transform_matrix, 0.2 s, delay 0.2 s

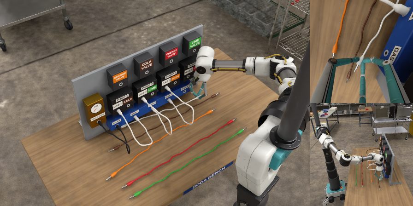R 590 -449 45, 7 -2 -100, 92 -40 7, 7, tips 0 -13 198, 5 7 198, -2 8 196. Base. Camera -214 737 1492, 47 -50 -73, -73 -68 -1
matrix: 0.398 0.915 0.066 0.590 0.917 -0.398 -0.017 -0.449 0.011 0.067 -0.998 0.045; gripper: 0.007; thumb: 0.000 -0.013 0.198; index: 0.005 0.007 0.198; middle: -0.002 0.008 0.196
base: 0.000 0.000 0.000

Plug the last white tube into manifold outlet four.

matrix: 0.343 0.938 0.046 0.505 0.939 -0.340 -0.056 -0.439 -0.037 0.062 -0.997 0.075; gripper: 0.020; thumb: 0.000 0.011 0.189; index: -0.017 -0.011 0.185; middle: 0.015 -0.011 0.185
